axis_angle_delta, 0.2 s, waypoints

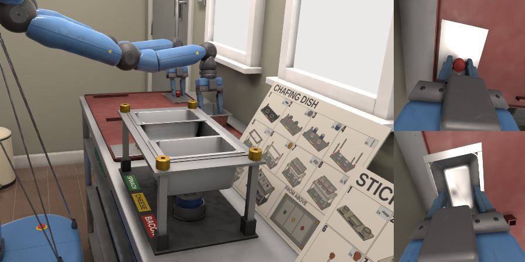R 732 -192 59, 0 -29 -96, -100 -1 0, 67. L 728 203 32, 0 -30 -95, -100 -2 0, 34. Base. Camera 149 -1597 490, 33 89 -32, 94 -34 4

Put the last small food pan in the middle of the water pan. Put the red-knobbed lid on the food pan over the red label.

right position: 0.0 0.0 0.1; rotation: 0.07 -0.87 -0.48 0.1; gripper: 7.1
left position: 0.0 0.0 0.0; gripper: 1.8
base: 0.0 0.0 0.0
